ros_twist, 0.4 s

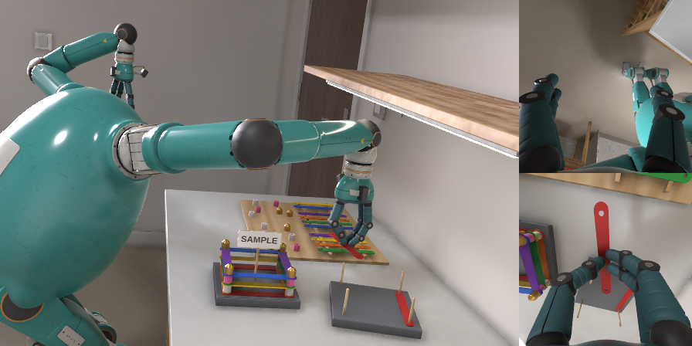R 441 -512 104, 0 1 -100, 96 -29 0, 0, tips 0 -9 145, 12 8 147, -12 8 146. L 264 390 236, 0 -1 -100, 0 -100 1, 126, tips 0 75 145, 12 -74 147, -12 -74 147. Base. Camera -433 -1338 537, 58 78 -25, 82 -57 11

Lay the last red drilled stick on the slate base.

right_twist: {linear: {x: -0.120, y: -0.177, z: -0.003}, angular: {x: 0.00, y: -0.01, z: -0.67}}
right_gripper: {position: 0.000}
right_thumb: {thumb_x: 0.000, thumb_y: 0.000, thumb_z: 0.000}
right_index: {index_x: 0.000, index_y: 0.000, index_z: 0.000}
right_middle: {middle_x: 0.000, middle_y: 0.000, middle_z: 0.000}
left_twist: {linear: {x: 0.000, y: 0.000, z: 0.000}, angular: {x: 0.00, y: 0.00, z: 0.00}}
left_gripper: {position: 0.126}
left_thumb: {thumb_x: 0.000, thumb_y: 0.000, thumb_z: 0.000}
left_index: {index_x: 0.000, index_y: 0.000, index_z: 0.000}
left_middle: {middle_x: 0.000, middle_y: 0.000, middle_z: 0.000}
cmd_vel: {linear: {x: 0.000, y: 0.000}, angular: {z: 0.000}}
